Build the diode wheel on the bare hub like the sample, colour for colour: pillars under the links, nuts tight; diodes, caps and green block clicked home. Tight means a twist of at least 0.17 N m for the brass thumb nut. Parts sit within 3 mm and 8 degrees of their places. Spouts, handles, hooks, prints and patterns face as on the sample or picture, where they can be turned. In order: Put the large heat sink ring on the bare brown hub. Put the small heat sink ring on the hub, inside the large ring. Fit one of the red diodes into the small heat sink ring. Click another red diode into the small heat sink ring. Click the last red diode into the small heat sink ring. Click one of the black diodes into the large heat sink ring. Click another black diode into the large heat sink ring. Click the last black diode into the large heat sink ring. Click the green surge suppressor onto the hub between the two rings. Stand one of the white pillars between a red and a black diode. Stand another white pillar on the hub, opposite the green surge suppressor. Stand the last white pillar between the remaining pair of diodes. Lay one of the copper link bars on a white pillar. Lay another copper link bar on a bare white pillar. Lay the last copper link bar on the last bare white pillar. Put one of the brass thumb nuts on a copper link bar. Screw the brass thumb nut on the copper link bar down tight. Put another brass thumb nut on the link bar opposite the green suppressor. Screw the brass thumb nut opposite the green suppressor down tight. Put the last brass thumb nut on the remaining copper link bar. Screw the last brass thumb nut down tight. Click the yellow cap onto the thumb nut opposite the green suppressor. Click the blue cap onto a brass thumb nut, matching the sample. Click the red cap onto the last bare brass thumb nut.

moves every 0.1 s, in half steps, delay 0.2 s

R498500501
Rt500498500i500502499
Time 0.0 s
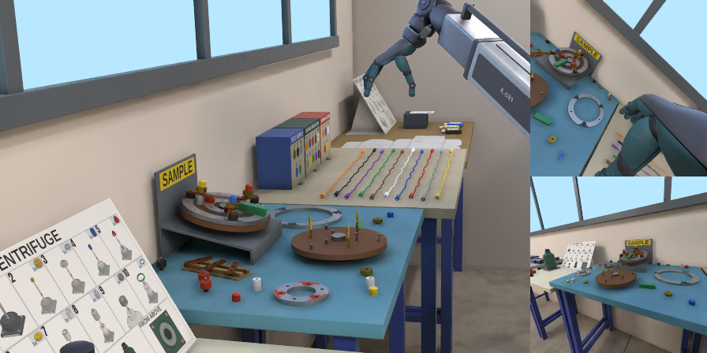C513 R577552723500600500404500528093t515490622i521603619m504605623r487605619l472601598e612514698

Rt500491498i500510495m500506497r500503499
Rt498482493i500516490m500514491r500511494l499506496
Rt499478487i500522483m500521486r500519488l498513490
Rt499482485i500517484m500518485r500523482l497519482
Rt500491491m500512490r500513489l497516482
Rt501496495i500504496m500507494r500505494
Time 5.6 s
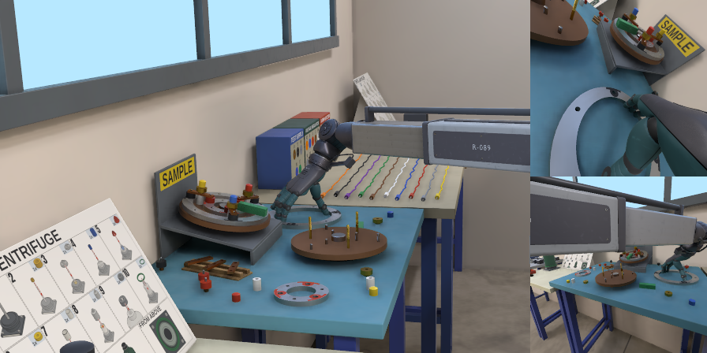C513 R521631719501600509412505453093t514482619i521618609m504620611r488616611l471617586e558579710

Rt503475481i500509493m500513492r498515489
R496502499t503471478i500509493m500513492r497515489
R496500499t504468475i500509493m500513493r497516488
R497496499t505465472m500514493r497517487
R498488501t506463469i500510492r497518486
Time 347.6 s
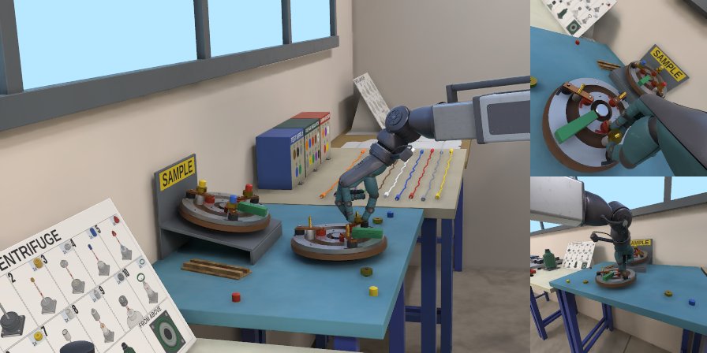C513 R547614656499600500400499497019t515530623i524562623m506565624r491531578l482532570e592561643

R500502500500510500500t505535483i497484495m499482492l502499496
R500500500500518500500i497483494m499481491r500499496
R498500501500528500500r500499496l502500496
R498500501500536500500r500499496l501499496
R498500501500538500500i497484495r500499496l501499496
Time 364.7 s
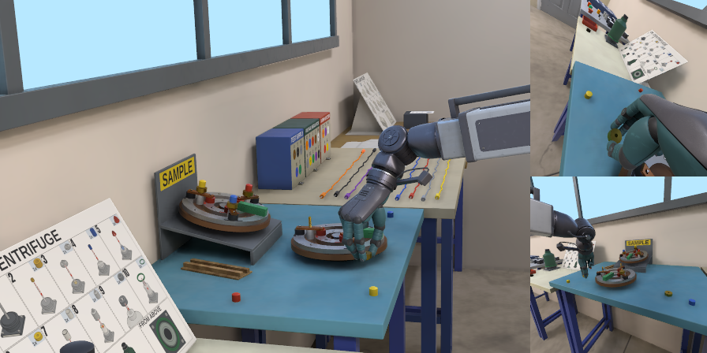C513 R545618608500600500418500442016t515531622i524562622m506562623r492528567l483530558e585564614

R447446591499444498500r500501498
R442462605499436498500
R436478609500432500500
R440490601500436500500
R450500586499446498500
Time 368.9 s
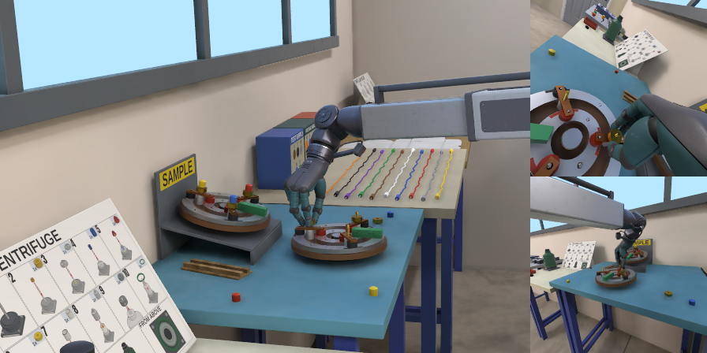C513 R520613650501600499423500437016t514531621i524562623m506562622r492529564l483531556e555561657

R501504502503608501500
R500504500502606499500
R500504500501604502500
R501504502503602501500
R500504500502602499500
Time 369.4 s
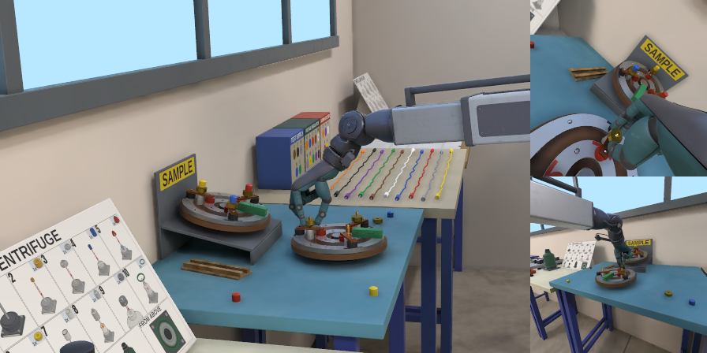C513 R520614651500600498405501530016t514531621i524562623m506562622r492529564l483531556e568561634

R500504500502606499500t503516495i498490498
R499504503502606499500
R499504503502606499500
R500504500502608499500
R500504500499608498500
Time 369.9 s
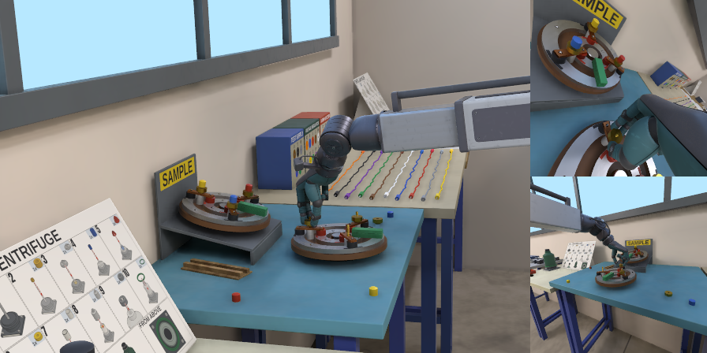C513 R520614651498600499472501596015t514531622i524562623m506562622r492529564l483531556e557561616

R499504503499608498500
R498502501499606498500
R500502500499606498500
R498504501499606498500
R498504501499596498500
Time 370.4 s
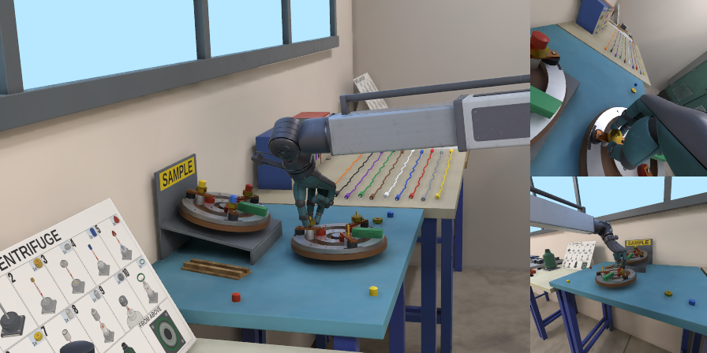C513 R520614651498600500566501576015t514531622i524561623m506561622r492529564l483531556e531561616

R498502501499580498500
R498502501497550499500
R498504501497520499500
Rt504517494
hold
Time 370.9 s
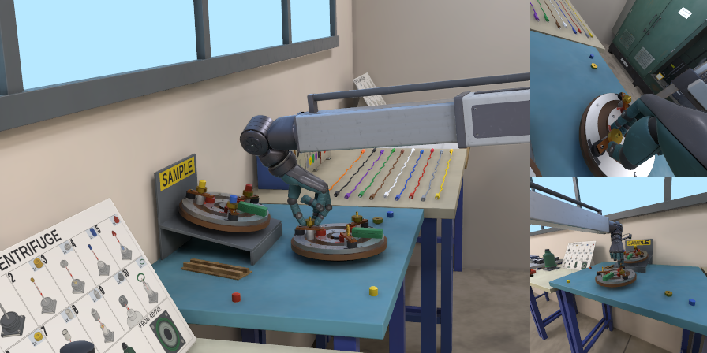C513 R520614651499600501599501517015t513531622i524561623m506562622r492529564l483531556e517562630

Rt503514495i499493498m500493497r500500499
R498502501500498500500t501505498i499497499m500497499
R498502501500496500500t500499500i500501500m500501500r499500500l499500500
R498504501500490500500r499500500l499500500
R500504500500484500500t500499500i500501500m500501500r500500499l501500500
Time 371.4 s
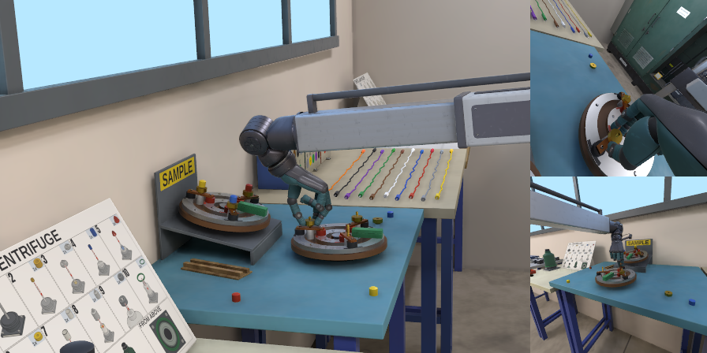C513 R520614651499600501598500517017t514530622i524562623m506562623r492529564l483531556e516562631

R500502500500472500500t500499500m500501500r501500500l501500500
R499500503499456498500t500497500i500502500m500503500
R499500503499432498500t500496500i500506500m500505500r500500503l500500504
R500500500500410500500t501497500i500506500m501506500r499501507
R501498497500400500500t501499500i500503500m501503500r499501505l500500506
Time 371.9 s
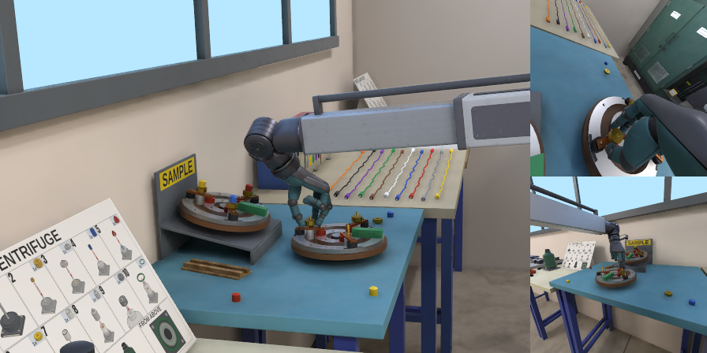C513 R520614651500600500589500545023t514527622i524565623m505565623r492529564l483531556e519562626

R500498500500396500500l500501509
R501498502501396502500r500501503l500500506
R501498502501396502500r500501503
R501498502501396502500r500501503l500501502
R500500500501398502500r500501503l500501502
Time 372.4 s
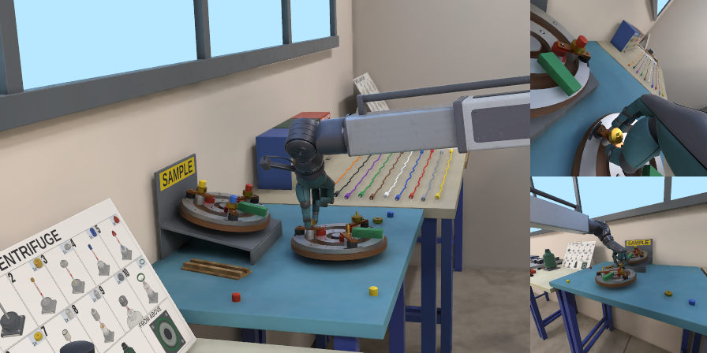C513 R520614651500600499515501599029t515525622i524569623m506570623r492530573l482531565e540562613

R502500499501398502500r500501503l500501502
R501500502499398503500l500501502
R501498502499398503500r500500502l500500503
R501498502499396503500
R499500503499396503500
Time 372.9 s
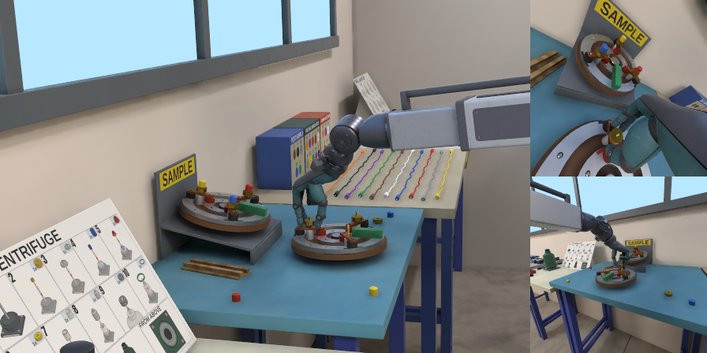C513 R520614650501600500427501568029t515525622i524569623m506570623r492532577l482532568e562561620

R499500503499398503500
R499500503496396501500t500501500
R497498503496396501500
R497498503496396501500
R498498501497396499500
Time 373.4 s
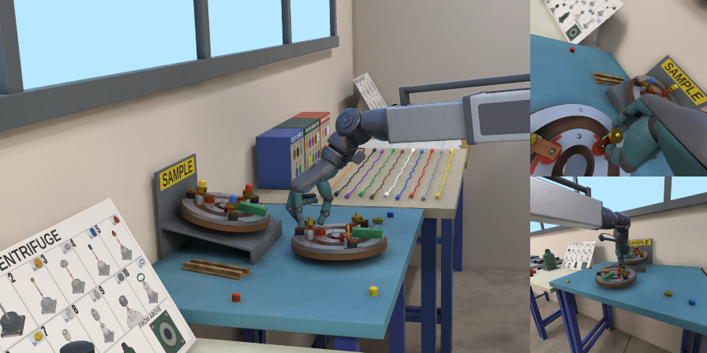C513 R520614650501600501403501477028t515526622i524569623m506568622r492531578l482532570e566561642

R498498501497396499500
R498498501497396499500
R499498503497396499500
R498498501497398499500
R498498501497408497500
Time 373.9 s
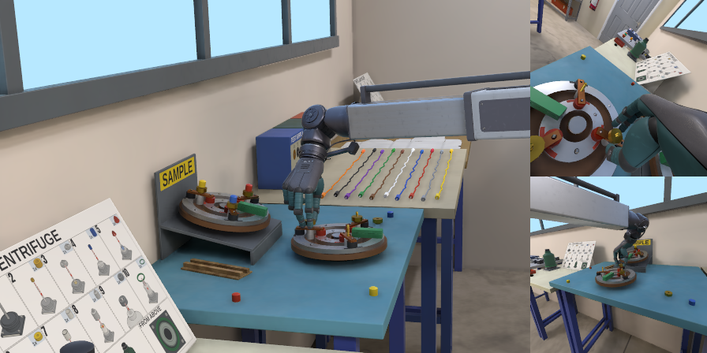C513 R520614651499600501465501406028t515526622i524569623m506569623r492531578l482532570e548561660

R498498501499420496500
R498498501499452498500
R500498500499482498500
R500500500
hold
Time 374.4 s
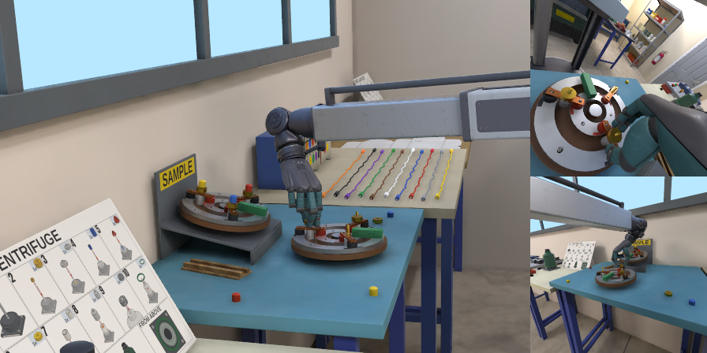C513 R520613651499600500530500404028t515526622i524569623m506569623r492531578l482532570e529562661

Rt500501500i500496499m500499500
R500500500500502500500t500505500i500492499m500496500
R500500500500504500500
R500500500500506500500t500504500i500497500m500496500
R500500500500508500500t500499500i500502500m500496500
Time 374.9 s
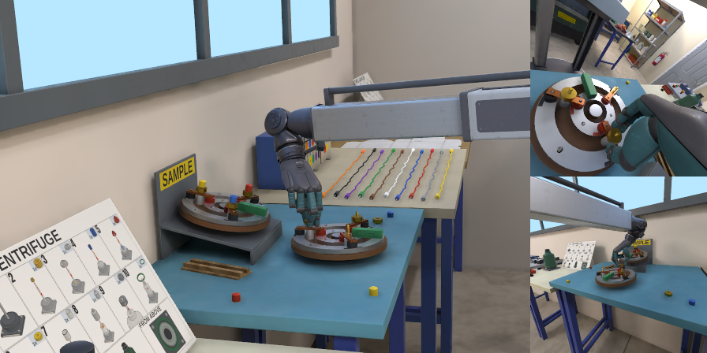C513 R520613651500600500530500405022t515529622i524564623m506567623r492531578l482532570e528562661

R498500501500512500500t500499500m500496500
R498500501500520500500t501505499i499498500m500499500
R501500502500536500500t501512497i499494499m500496498r500499496l501500498
R501500502500554500500l502499496
R500500500500574500500t502511497i499493499m499495498r500499496
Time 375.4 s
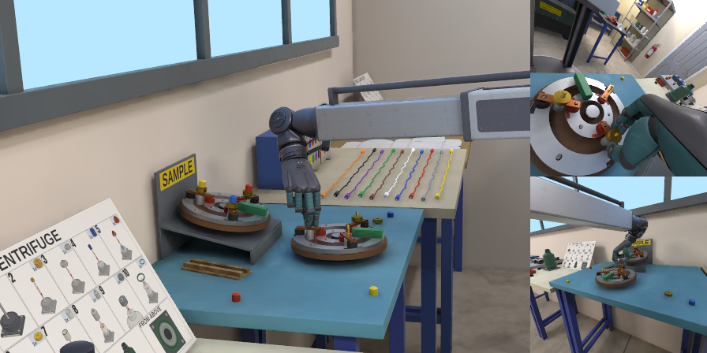C513 R520613651500600500517500401019t515530622i524564623m506564623r492531578l482532570e531562662

R500500500500592500500t503512496m499494498r500499496l502500496
R500500500501600502500t503514495i498492498r500499496l502500496
R500502500501600502500t503516494i498491498m500494498r500499496l501499496
R500502500501600502500i498490497m500494497r500499496l501499496
R500500500501602502500t503517494r500499496l500499496
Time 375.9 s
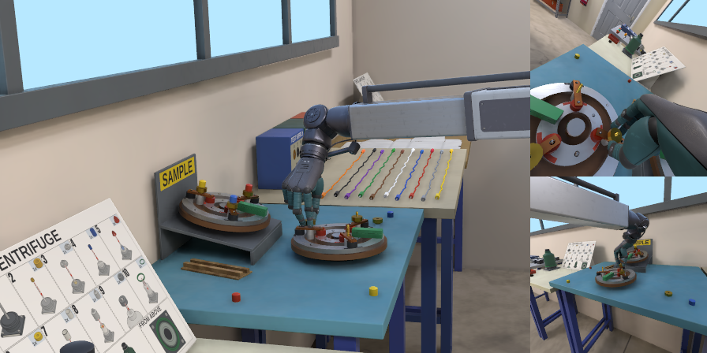C513 R520614651501600500442500419016t514532622i524564623m506562622r492530572l484531563e549561660

R500500500501602502500r500499496
R498500501501602502500r500499496l500501498
R497500499503602501500
R497500499502600499500m500495498r500500497l500501499
R498500501502600499500
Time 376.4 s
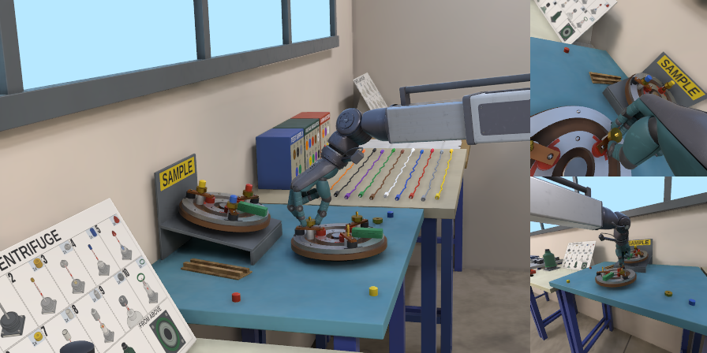C513 R520614651500600498400500501016t514532622i524564623m506562622r492528567l483530558e566561642

R498500501502602499500
R497500499504602499500t504516494r500501498
R498500501504600499500
R498500501504602499500
R496500501502602499500
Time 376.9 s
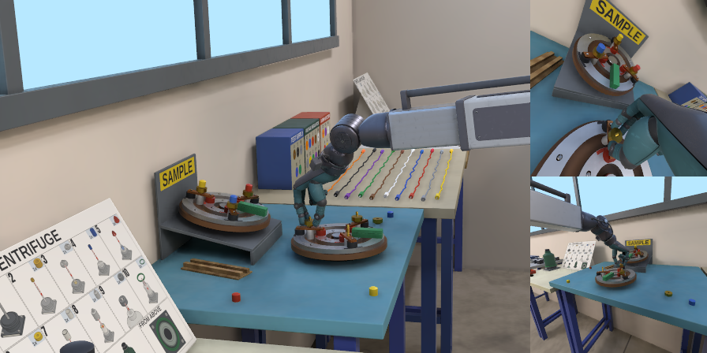C513 R520614650500600498443502582016t514532622i524564623m506563622r492529565l483531557e562561620

R497500503501602497500
R497500503501602497500
R497500503501602497500
R499500503501602497500
R499498503499602496500
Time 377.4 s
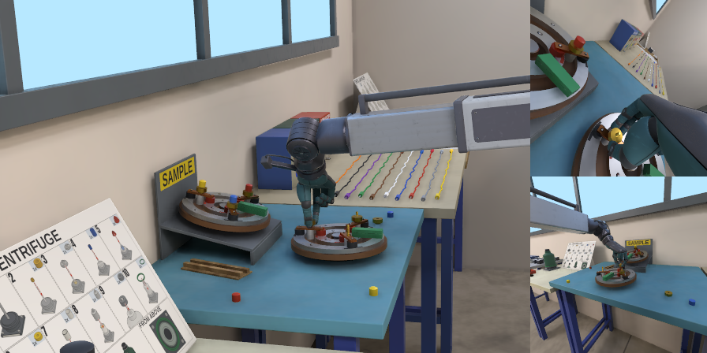C513 R520614650498600499535501594016t514532622i524563623m506562622r492529564l483531557e540561613

R499498503499600496500
R499500503499590498500
R499498503499578498500
R499498503497548497500
hold
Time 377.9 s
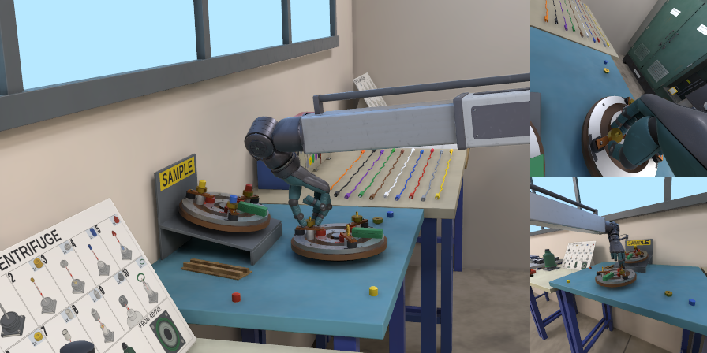C513 R520614650499600501595501531016t514532622i524563623m506562622r492529564l483531557e519562626

hold
R501498502500498500500t504513495i499492498m500496499
R501500502500496500500t502505499i499497500m500498500
R501500502500490500500t500499500i500501500m500501500r500500501
R501498502500484500500i500501500r500500501
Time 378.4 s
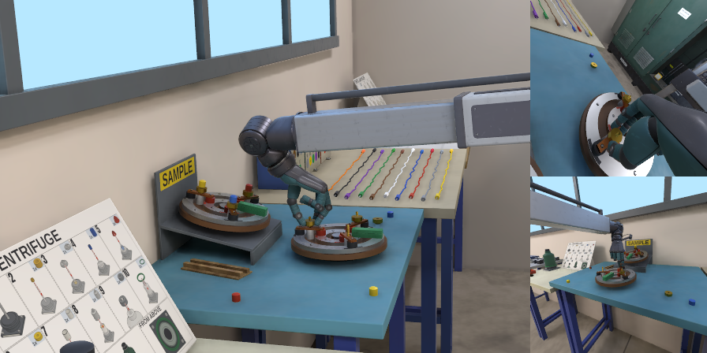C513 R520614650500600500598501518016t514532622i524563623m506563622r492529564l483531557e516562631

R501500502500470500500r500500499
R500500500500454500500t500500499i500501500m500501500r500500499
R500500500500430500500t500498500i500503500m500503500
R500500500500408500500t500496500i500504500m500505500
R500500500502398499500i500502500m500503500
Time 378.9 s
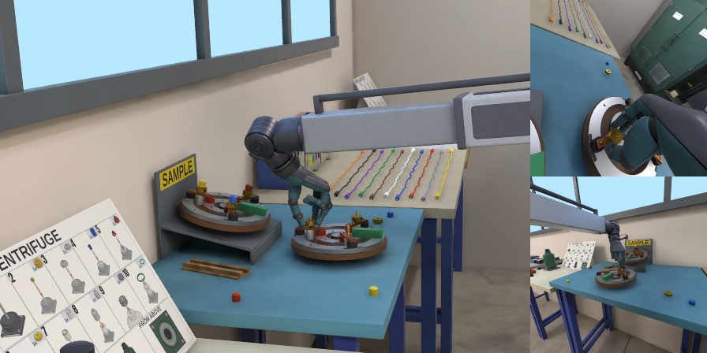C513 R520614651499600499591501541020t514529622i524565623m506565622r492529565l483531557e519562626

R500498500503396501500t500497500i500501499r500500502l500500502
R500498500501396502500i500501499m500501500r499500503
R500498500501396502500t501499500i500502499r499502509l500500508
R500500500501398502500i500502500l500499508
R500500500501398502500r500501506l500501508
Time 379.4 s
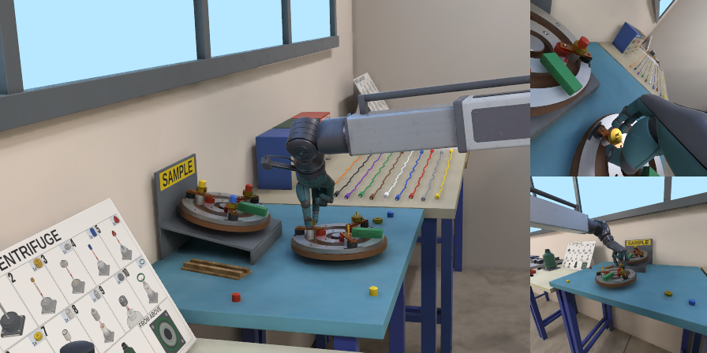C513 R520614651500600499522501597028t514525622i524568623m506569622r492529567l483531558e540561613

R501500502501396502500m501501500r500501503l500501505
R501500502499396503500r500501503l500502504
R501500502499398503500
R499500503499398503500l500501502
R499500503499398503500l500500502
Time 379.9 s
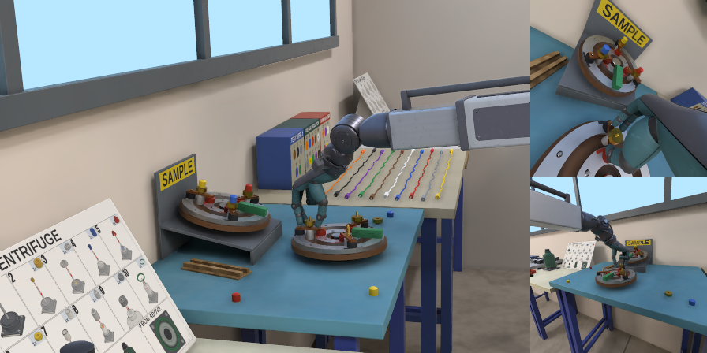C513 R520614650501600500432501573030t515525622i524570623m506570622r492531577l482531568e563561620

R499498503499396503500
R499498503496396501500
R498500501496396501500
R496500501496396501500m500500501
R496498501497396499500
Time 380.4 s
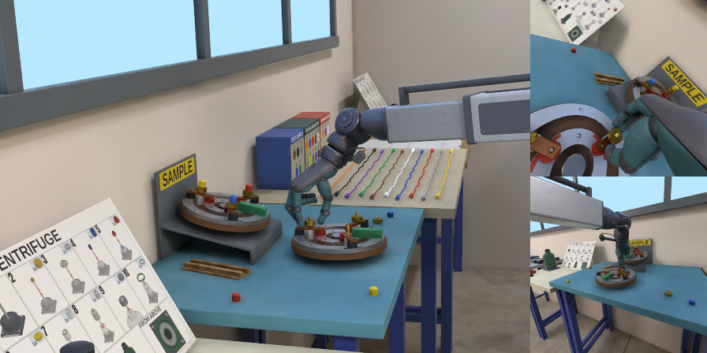C513 R520614650501600501401501485031t515525622i524570623m507570622r492532578l482532570e566561642

R499498503497396499500
R499498503497396499500
R498498501497396499500
R498500501497398499500
R498500501499408496500
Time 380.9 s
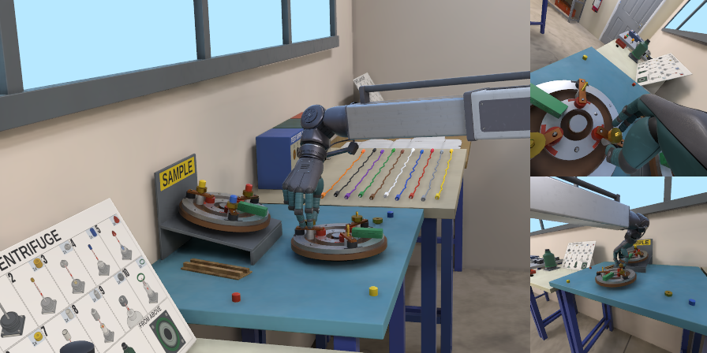C513 R520614651499600501467501406031t515525622i524570623m507570623r492532578l482532570e548561661

R498498501499424496500
R497498499499456496500
hold
hold
R500500500500500500500
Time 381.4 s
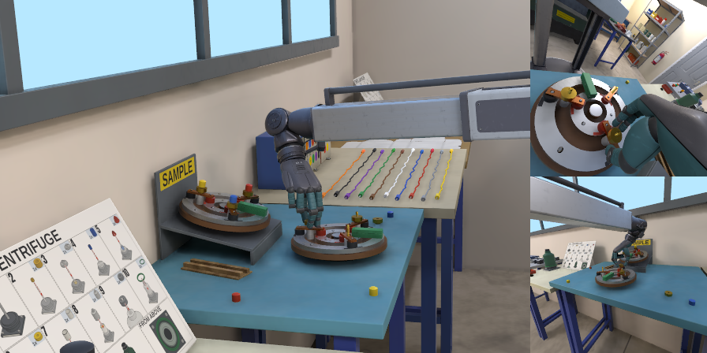C513 R520614651499600500530500405031t515525622i524570623m507570623r492532578l482532570e528562661

hold
Rt500501500m500497500
R501500502500502500500t500505500i500496500m500494500
R501500502500504500500
R500500500500506500500t500504500i500496500m500494499
R498500501500508500500t500504500i500496500m500499499
R498500501500512500500t500504500i500496500
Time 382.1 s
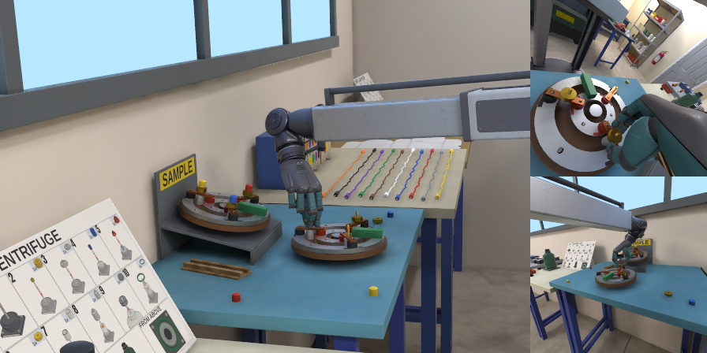C513 R520614651500600500530500404023t515528622i524567623m507566623r492532578l482532570e529562661

R500500500498520501500t500501500
R500500500498538501500t501505498i499497499m499495499r500499499l500500499
R500500500500556500500t502511496i499495499m499493498r500499496l501499497
R500500500500576500500t502508498i499497499m500496499l502499496
R500500500500592500500t502509497i499496499m500497499r500499496l502500496
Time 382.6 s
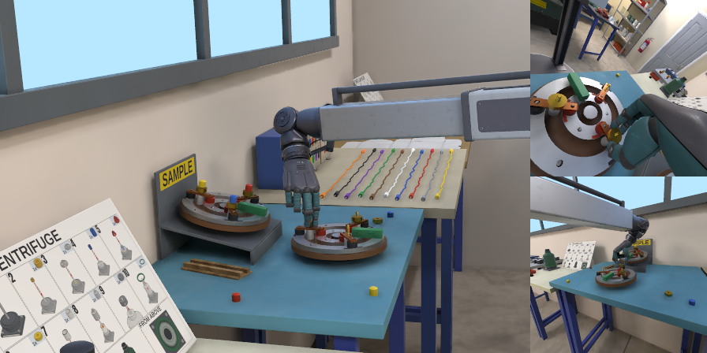C513 R520614651500600500505500400018t514531622i524564623m506563622r492531578l482532570e533562663

R500500500500600500500t503510497i499495499m500496499r500499496l502500496
R500500500501602502500t503512496i499494499r500499496l501499496
R500500500501602502500t503514495i499493498m500494498r500499496l501499496
R499500498501600502500t503516494i499493498r500499496l501499496
R499500498503600501500t503517494i499492498m500494497r500499496
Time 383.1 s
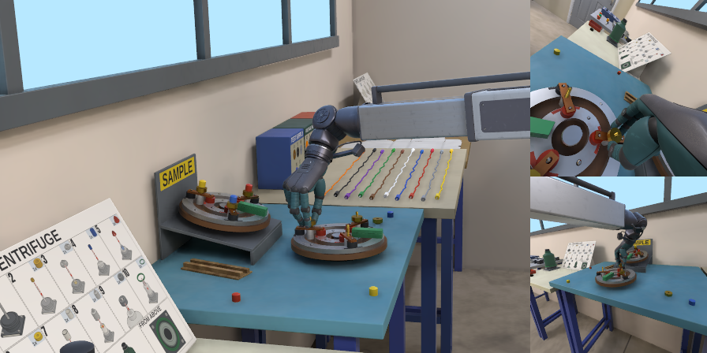C513 R520614651501600500426500433016t514531621i524564623m506562622r492530572l484530563e554562658

R499500498503602501500r500499496l500500498
R499500498503602501500t504516494r500499496
R499500498502602499500
R497500499502602499500t505516494m499493498r500500497l500501499
R497500499503600501500
